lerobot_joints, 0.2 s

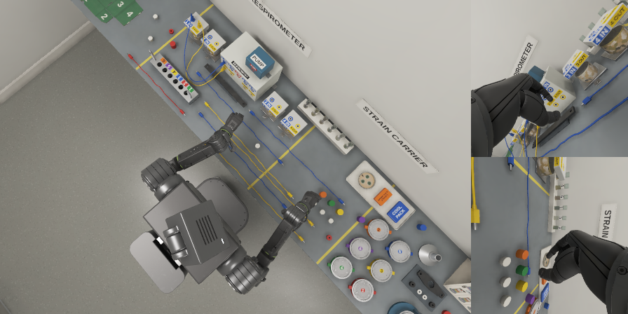R joints -6 18 -7 119 -4 -63 -29, 476 -275 147, 32 -57 -76, 85 53 -4, 13, tips 12 21 104, 12 57 105, 5 36 63, -8 34 56, -18 33 50. L joints -13 16 -10 117 -30 -47 32, 477 258 137, 42 30 -86, -89 -5 -46, 12, tips 13 -22 104, 13 -57 105, 5 -36 62, -9 -34 55, -18 -33 50. Torso joints 858. Base. Camera 221 -8 1428, 9 10 -99, 75 -67 0
{"right_j1.pos": -6.3, "right_j2.pos": 18.4, "right_j3.pos": -7.5, "right_j4.pos": 119.1, "right_j5.pos": -4.4, "right_j6.pos": -63.2, "right_j7.pos": -29.0, "right_grip.pos": 16, "right_thumb_x.pos": 12.3, "right_thumb_y.pos": 21.4, "right_thumb_z.pos": 104.1, "right_index_x.pos": 12.3, "right_index_y.pos": 56.8, "right_index_z.pos": 105.1, "right_middle_x.pos": 5.5, "right_middle_y.pos": 36.1, "right_middle_z.pos": 62.5, "right_ring_x.pos": -8.4, "right_ring_y.pos": 33.9, "right_ring_z.pos": 55.8, "right_little_x.pos": -17.7, "right_little_y.pos": 32.8, "right_little_z.pos": 50.2, "left_j1.pos": -13.0, "left_j2.pos": 15.7, "left_j3.pos": -10.3, "left_j4.pos": 116.7, "left_j5.pos": -30.2, "left_j6.pos": -47.4, "left_j7.pos": 32.2, "left_grip.pos": 15, "left_thumb_x.pos": 12.5, "left_thumb_y.pos": -21.7, "left_thumb_z.pos": 104.1, "left_index_x.pos": 12.7, "left_index_y.pos": -56.6, "left_index_z.pos": 105.2, "left_middle_x.pos": 5.4, "left_middle_y.pos": -36.5, "left_middle_z.pos": 62.1, "left_ring_x.pos": -8.6, "left_ring_y.pos": -34.1, "left_ring_z.pos": 55.2, "left_little_x.pos": -18.0, "left_little_y.pos": -32.8, "left_little_z.pos": 49.7, "t1.pos": 858.1, "forward.pos": 0.0, "left.pos": 0.0, "turn_left.pos": 0.0}

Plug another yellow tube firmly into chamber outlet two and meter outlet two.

{"right_j1.pos": -8.5, "right_j2.pos": 14.6, "right_j3.pos": -6.0, "right_j4.pos": 120.6, "right_j5.pos": -14.4, "right_j6.pos": -66.4, "right_j7.pos": -24.4, "right_grip.pos": 15, "right_thumb_x.pos": 12.4, "right_thumb_y.pos": 21.0, "right_thumb_z.pos": 104.3, "right_index_x.pos": 12.2, "right_index_y.pos": 56.6, "right_index_z.pos": 105.0, "right_middle_x.pos": 5.4, "right_middle_y.pos": 36.1, "right_middle_z.pos": 62.6, "right_ring_x.pos": -8.4, "right_ring_y.pos": 33.9, "right_ring_z.pos": 55.3, "right_little_x.pos": -17.5, "right_little_y.pos": 32.7, "right_little_z.pos": 50.3, "left_j1.pos": -15.2, "left_j2.pos": 13.3, "left_j3.pos": -12.7, "left_j4.pos": 116.4, "left_j5.pos": -38.9, "left_j6.pos": -52.4, "left_j7.pos": 29.0, "left_grip.pos": 15, "left_thumb_x.pos": 12.9, "left_thumb_y.pos": -21.9, "left_thumb_z.pos": 104.0, "left_index_x.pos": 12.5, "left_index_y.pos": -56.7, "left_index_z.pos": 105.1, "left_middle_x.pos": 5.3, "left_middle_y.pos": -36.7, "left_middle_z.pos": 61.8, "left_ring_x.pos": -8.6, "left_ring_y.pos": -34.0, "left_ring_z.pos": 55.0, "left_little_x.pos": -17.2, "left_little_y.pos": -33.0, "left_little_z.pos": 49.0, "t1.pos": 858.1, "forward.pos": 0.1, "left.pos": 0.0, "turn_left.pos": 0.0}
